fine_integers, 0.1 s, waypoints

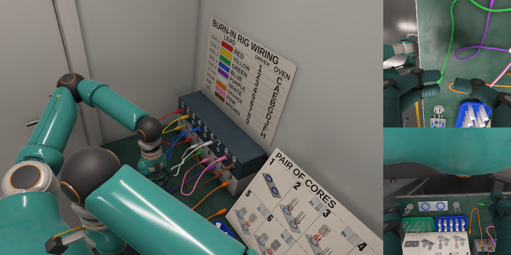R 197 -63 326, 0 0 -100, 0 100 0, 126, tips 0 -75 146, 12 74 147, -12 74 147. L 395 198 103, -2 -11 -99, 100 2 -2, 17, tips 0 18 129, 12 -16 130, -12 -17 131. Base. Camera 169 -317 840, 43 63 -64, 85 -52 6
19717,-6328,32607,16,31368,-17,12610,0,-7490,14558,1152,7363,14674,-1151,7363,14674,39542,19801,10298,21459,21984,-1457,1722,0,1775,12901,1152,-1607,13041,-1151,-1708,13117,0,0,0

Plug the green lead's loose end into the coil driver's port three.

19794,-6357,32641,3,31417,10,12610,0,-7487,14559,1151,7360,14675,-1152,7360,14675,38314,13845,4804,23709,19557,-1430,1742,0,1751,12911,1151,-1479,13034,-1151,-1717,13110,3,-29,-1
